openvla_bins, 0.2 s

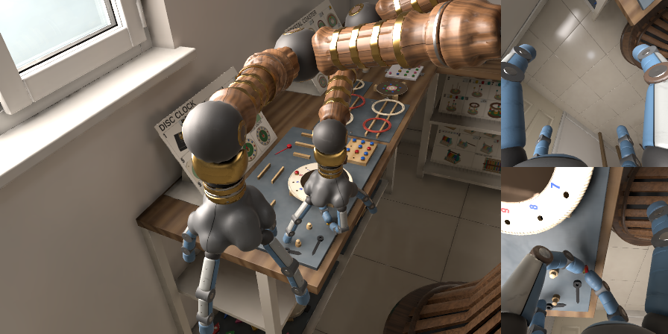R 216 155 1174, 12 80 59, 32 53 -78, 9, tips 0 -14 163, 127 0 171, 0 14 164, -126 0 171. L -14 180 738, 11 80 59, 48 -56 67, 195, tips 0 110 179, 110 0 179, 0 -110 179, -110 0 179. Camera 867, -11 -80 -59

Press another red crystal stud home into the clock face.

129 132 131 128 128 128 0 128 128 128 128 128 128 128 128 128 128 128 128 128 128 128 128 128 128 255 128 128 128 128 128 128 128 128 128 128 128 128
